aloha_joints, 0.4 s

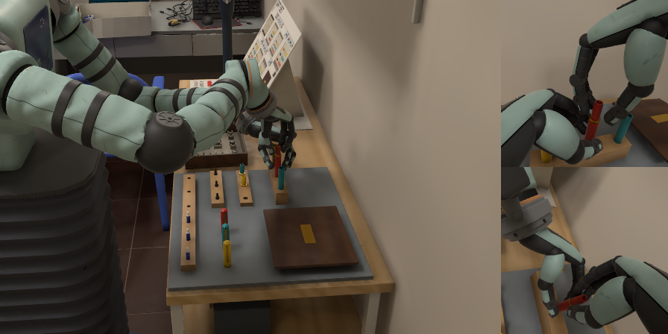R joints 69 32 -63 89 69 -75 61, 548 -9 109, -1 -2 -100, 86 51 -2, 14, tips 13 26 104, 21 54 106, 6 53 104. L joints 32 15 -24 86 58 -50 58, 551 -6 67, 0 -82 -57, -100 1 0, 16, tips 13 -25 104, 21 -53 106, 5 -53 105. Torso joints 285. Base. Camera 391 -1082 661, 8 87 -48, 100 -9 0
[0.554, 0.260, -0.425, 1.497, 1.020, -0.865, 1.005, 0.20, 0.013, -0.025, 0.104, 0.021, -0.053, 0.106, 0.005, -0.053, 0.105, 1.204, 0.566, -1.092, 1.556, 1.201, -1.316, 1.070, 0.18, 0.013, 0.026, 0.104, 0.021, 0.054, 0.106, 0.006, 0.053, 0.104, 0.285, 0.000, 0.000, 0.000]

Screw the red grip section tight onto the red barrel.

[0.554, 0.260, -0.424, 1.497, 1.021, -0.865, 1.004, 0.22, 0.013, -0.024, 0.104, 0.020, -0.055, 0.105, 0.005, -0.054, 0.105, 1.217, 0.519, -0.986, 1.222, 1.891, -1.259, -0.267, 0.19, 0.013, 0.025, 0.104, 0.020, 0.053, 0.106, 0.006, 0.053, 0.105, 0.285, 0.000, 0.000, 0.000]
